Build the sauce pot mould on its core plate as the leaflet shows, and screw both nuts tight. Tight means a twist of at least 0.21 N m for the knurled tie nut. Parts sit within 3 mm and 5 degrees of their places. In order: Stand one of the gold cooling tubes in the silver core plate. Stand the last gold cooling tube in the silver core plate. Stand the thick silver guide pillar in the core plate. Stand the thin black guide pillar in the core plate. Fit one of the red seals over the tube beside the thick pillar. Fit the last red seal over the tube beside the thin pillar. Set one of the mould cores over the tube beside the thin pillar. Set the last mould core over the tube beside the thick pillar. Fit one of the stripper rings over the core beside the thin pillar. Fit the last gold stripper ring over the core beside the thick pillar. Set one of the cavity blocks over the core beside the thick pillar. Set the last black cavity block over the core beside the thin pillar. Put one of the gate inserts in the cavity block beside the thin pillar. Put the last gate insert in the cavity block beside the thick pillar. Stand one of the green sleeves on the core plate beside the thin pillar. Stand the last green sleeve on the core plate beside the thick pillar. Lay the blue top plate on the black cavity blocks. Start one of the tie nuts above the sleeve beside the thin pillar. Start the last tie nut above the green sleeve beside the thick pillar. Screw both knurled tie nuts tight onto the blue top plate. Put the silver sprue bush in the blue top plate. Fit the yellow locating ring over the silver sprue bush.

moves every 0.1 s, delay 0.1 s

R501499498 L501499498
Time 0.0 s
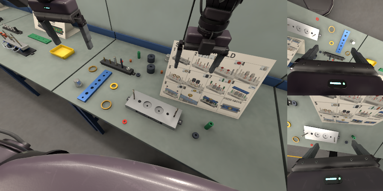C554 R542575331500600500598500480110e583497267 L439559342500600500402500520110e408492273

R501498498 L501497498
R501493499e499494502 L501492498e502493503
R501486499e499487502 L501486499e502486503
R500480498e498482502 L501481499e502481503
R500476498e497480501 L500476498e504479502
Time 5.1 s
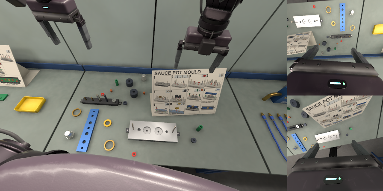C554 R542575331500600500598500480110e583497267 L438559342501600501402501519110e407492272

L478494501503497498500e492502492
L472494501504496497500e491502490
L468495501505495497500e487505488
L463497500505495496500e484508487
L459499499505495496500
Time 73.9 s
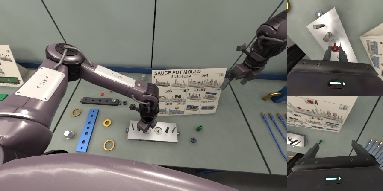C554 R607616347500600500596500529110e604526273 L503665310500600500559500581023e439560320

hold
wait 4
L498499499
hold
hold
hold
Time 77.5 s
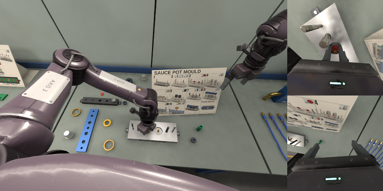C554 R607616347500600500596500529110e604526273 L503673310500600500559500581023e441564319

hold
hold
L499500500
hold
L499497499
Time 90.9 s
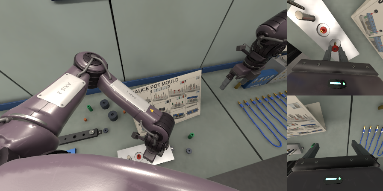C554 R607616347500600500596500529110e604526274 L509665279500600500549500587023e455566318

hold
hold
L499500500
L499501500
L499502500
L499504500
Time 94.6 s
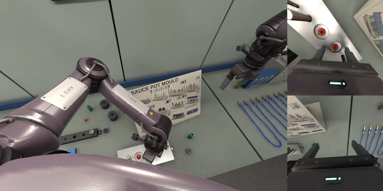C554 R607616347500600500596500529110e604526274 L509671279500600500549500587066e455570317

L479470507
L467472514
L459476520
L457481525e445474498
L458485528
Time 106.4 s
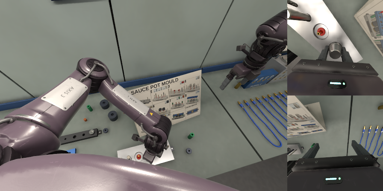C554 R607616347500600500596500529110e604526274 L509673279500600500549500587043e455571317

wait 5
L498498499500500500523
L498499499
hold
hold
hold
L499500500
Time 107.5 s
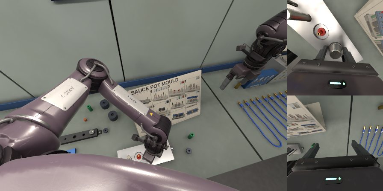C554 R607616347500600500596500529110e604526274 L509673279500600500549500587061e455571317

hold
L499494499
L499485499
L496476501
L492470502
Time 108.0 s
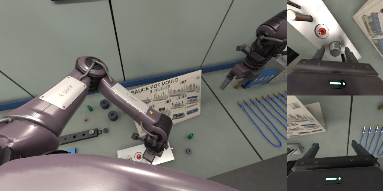C554 R607616347500600500596500529110e604526274 L509668279500600500549500587066e455569317

L480471508
L466476515500501500500
L458481519e449478502
L455485519e446478497
L455489518500501500500
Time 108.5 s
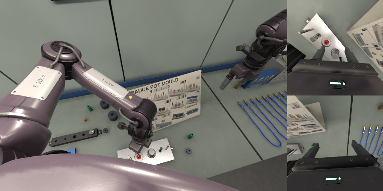C554 R607616347500600500596500529110e603526274 L495656285500600500550500587066e437558320

L454494517
L453498516
L452501515
L452501516
L452500516500501500500
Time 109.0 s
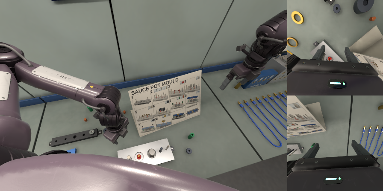C554 R607616347500600500596500529110e604526274 L467653296500600500551500586066e405552309

L456499515
L462499513
L470500510
L480500507
L489500504
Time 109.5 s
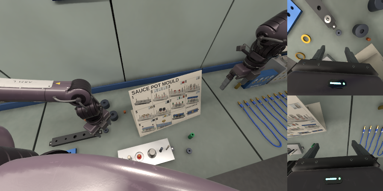C554 R607616347500600500596500529110e605526274 L447653303501600500551500586066e383551287

hold
hold
hold
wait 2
L501499499
hold
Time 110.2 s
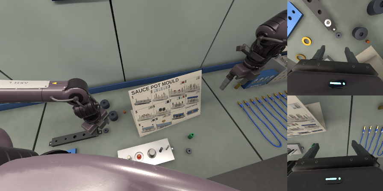C554 R607616347500600500596500529110e604526274 L445653304500600500551500586066e381551285

hold
hold
B496501501
L500500498 B487504505
B475509510
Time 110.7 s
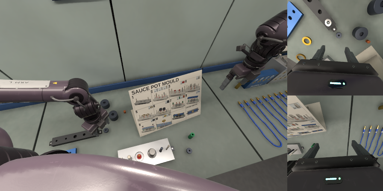C554 R607616347500600499596500529110e604526273 L445653304500600499551500586066e381551285

L497499495501500500500 B464513515
B454516518
B447517521
B443519523
B442519523
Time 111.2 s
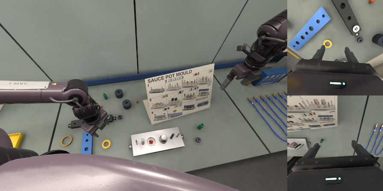C554 R607615346500600500596500529110e608525275 L445653303500600500551500586066e384552288

B444518522
B449517520
L502499500 B457515517
B466511514
B477507510
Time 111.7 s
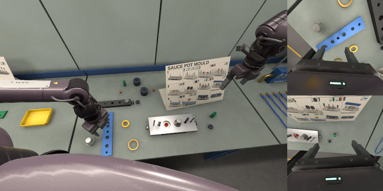C554 R608615348501600500596500529110e606526277 L446653305500600500551500586066e384552289

B489504505
hold
hold
hold
hold
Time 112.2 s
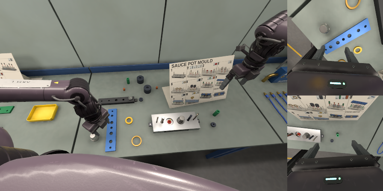C554 R607617347500600499596500529110e603526274 L445654304500600500551500586066e381551285

hold
hold
hold
hold
L493501499
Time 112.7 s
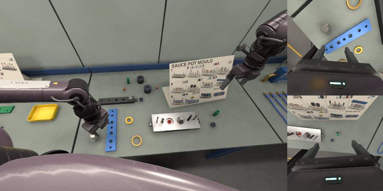C554 R607616347500600500596500529110e605526274 L445653304500600500551500586066e382552286

L484503495
R499498497 L474506492500501500500
L468509491
L470515492
L477519494
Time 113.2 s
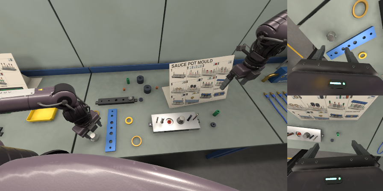C554 R607616347500600500596500529110e604526274 L433657301500600500552500585066e375553273

L488517498
L496513500
L500508499500501500500
L500503498
hold
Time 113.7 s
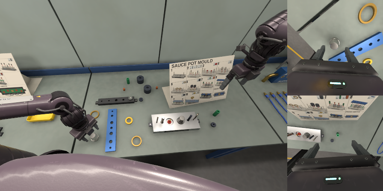C554 R607616347500600499596500529110e604526274 L428665300500600500553500585066e374554269

L500500498
hold
hold
hold
hold
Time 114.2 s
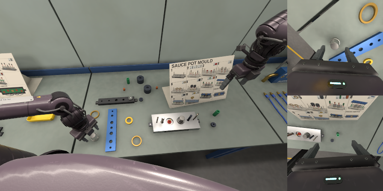C554 R607616347500600500596500529110e604526274 L428665300500600500553500585066e374555269

L500506499
L499514498
L499520499e505506512
L500522499e505509512
L500519499
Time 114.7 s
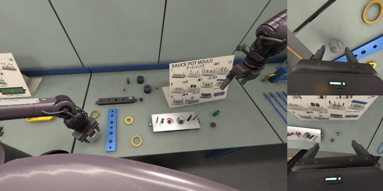C554 R607616347500600500596500529110e604526274 L428672300500600500553500585066e375556272

L500512499
L500506498
L500503498
L500501499
hold
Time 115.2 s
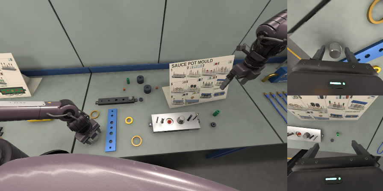C554 R607615347500600500596500529110e604526274 L428677300500600500553500585066e377558275

hold
L501500499500500500466
hold
L500499499
hold
hold
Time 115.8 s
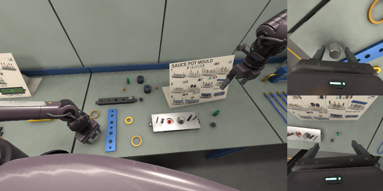C554 R607616347500600500596500529110e604526274 L428678300500600500553500585061e377558276

hold
hold
hold
L502495500
L506488500
L515481502
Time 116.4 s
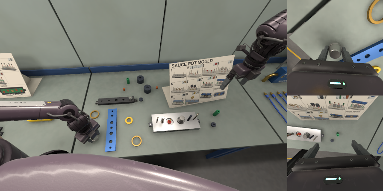C554 R607615347500600500596500529110e604526274 L428677300500600500553500585044e377558275

L526475504
L536473506
L543473507
L546474508
L546474509
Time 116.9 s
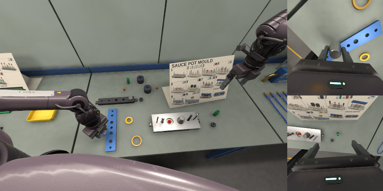C554 R607615347500600500596500529110e604526274 L444665303500600500553500585044e382558285

L547475509
L547477509
L548478509
L549479510501501500500e548485534
L549481511e552476531
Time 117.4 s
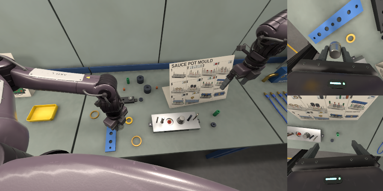C554 R607616347500600500596500529110e604526273 L467653309500600499553501585044e401557306

L548482512e552478523
L549485511e551486517
L549487510e551485513
L549489511e550486509
L551492512e550492505
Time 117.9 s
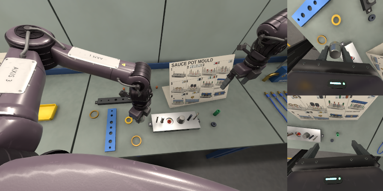C554 R607616347500600499596500529110e604525273 L497644316499600500553501585044e429547318

L550498510e554495500
L550501510e554494496
L548508509
L544518506
L535525503
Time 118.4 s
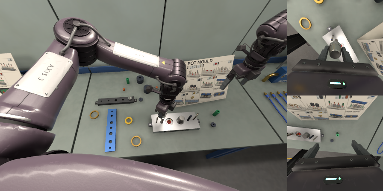C554 R607616347500600500596500529110e604525273 L525645323499600500553501585044e458544318

L522529500
L510527499
L502521499
L497514499
L497508499
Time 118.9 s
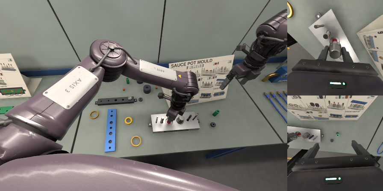C554 R607616347500600500596500529110e603525273 L538658324500600500553500585044e472555314

L498504499500501500500
L499501499
L499500499
L498499499
hold
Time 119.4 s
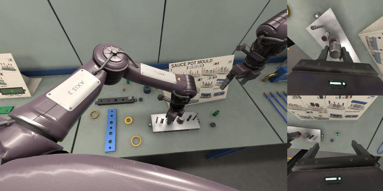C554 R607616347500600500596500529110e603525273 L538663324500600500554500584044e473557314

hold
hold
hold
hold
L497497499
hold
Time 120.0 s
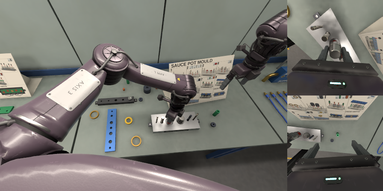C554 R607616347500600500596500529110e603525273 L537663324500600500554500584044e473557314

hold
hold
L499499498
L499500498
L499501498
L498502498
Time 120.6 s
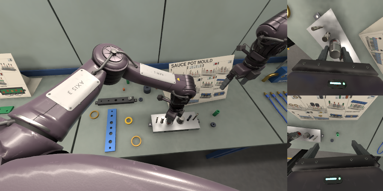C554 R607616347500600500596500529110e603525273 L537663324500600500554500584044e473557314

L498503498
L499503499
L499502499
L499502499
L499503499
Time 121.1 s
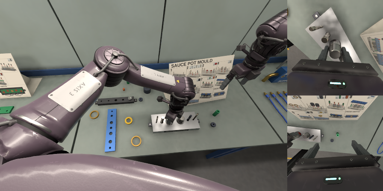C554 R607616347500600500596500529110e604525273 L537666324500600500554500584044e473559314

L498503499
L498503499
L498503499
L498503499
L499503499
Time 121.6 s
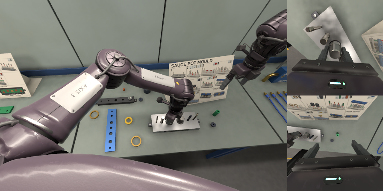C554 R607616347500600500596500529110e603525273 L537668324500600500554500584044e474561313

L499503499
L499503499
L499503499
L498503499
L498503499
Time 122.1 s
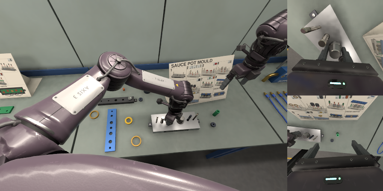C554 R607616347500600500596500529110e603525273 L537671324500600500554500584044e474563313

L499502499
L499498499
hold
hold
hold
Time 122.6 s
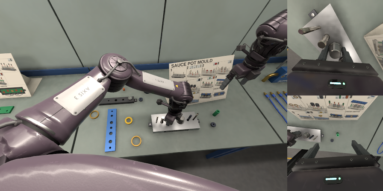C554 R607616347500600500596500529110e604525273 L537672324500600500554500584044e475564313

hold
hold
R498498498500500500471 L498499499500500500512
hold
hold
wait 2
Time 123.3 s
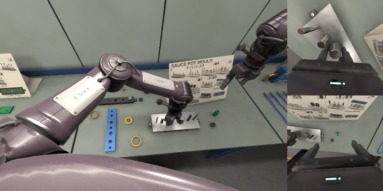C554 R607615347500600500596500529110e603525273 L537672324500600500554500584052e475564313

hold
hold
hold
hold
L499493499
L499484499
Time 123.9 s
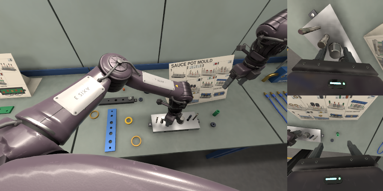C554 R607616347500600500596500529081e603525273 L537672324500600500554500584056e475564313

R493501496500499500500 L498473499
R485504493501498500500 L496465499
R475508488501497500500 L489460503
R467512483500496500500 L479459507
R461515480500494500500 L468464511
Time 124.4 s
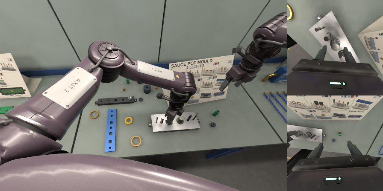C554 R601618344500600500595500532081e605526271 L535657325500600500554500584056e469554316

R455516478500493500500 L461471514e465478508
R454515477500494500500e503511502 L458478515e463481506
R455514476500494500500 L456483516500500500500e462485503
R455514476500493500500 L454489516
R454513476500493500500 L453492516
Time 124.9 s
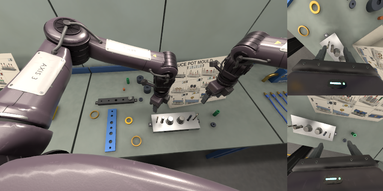C554 R578627332500600500590500543081e609529270 L515642333500600500554500584056e448543320

R454513477499494500500 L452495517
R453513478499494501500 L452497517
R453514478500493501500e484505518 L453499517
R454515479500493500500e479505521 L453501516
R454516479500494500500e476509523 L453501516
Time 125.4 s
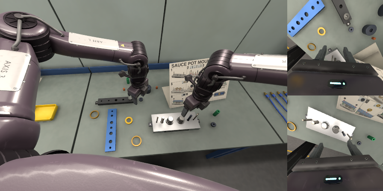C554 R553635319500600500584500554081e604532276 L489640342500600500554500584056e426540317

R454517481500494500500e475513523 L452501516
R454518482500493500500e469513524 L453501516
R455520482500493501500e467514522 L454501515
R456521483500494501500 L458500514
R457522484500494500500 L463499512
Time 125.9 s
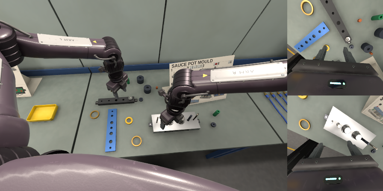C554 R528645309500600500576500565081e588538289 L463641351500600500554500584056e409540310

R457524484500493500500 L472498509e492498495
R458525485501493501500 L482498506
R459526486501494501500 L491499502
R460527486500494500500e457522506
R464526488500494500500e459519503 L501499499
